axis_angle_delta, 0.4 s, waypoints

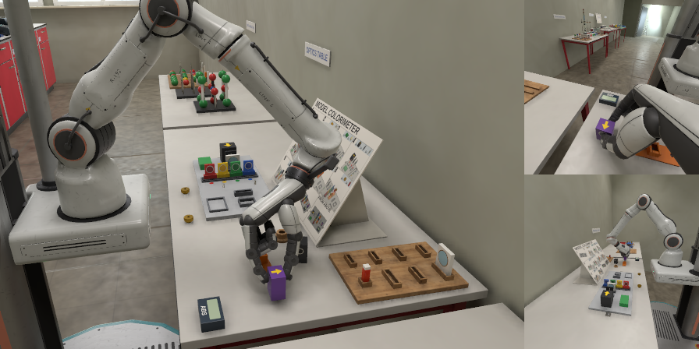R 433 -308 56, 0 -48 -88, -100 2 -1, 12, tips 22 42 176, 22 88 178, 9 63 89, -14 60 80, -31 60 72. Base. Camera 245 -1022 592, 21 89 -40, 97 -23 -1

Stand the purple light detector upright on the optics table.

position: -0.2 -0.2 0.0; gripper: 0.0; thumb: 0.2 1.5 -0.4; index: 0.2 -1.4 -0.4; middle: 0.0 0.0 0.0; ring: 0.0 0.0 0.0; little: 0.1 0.0 0.0
base: 0.0 0.0 0.0
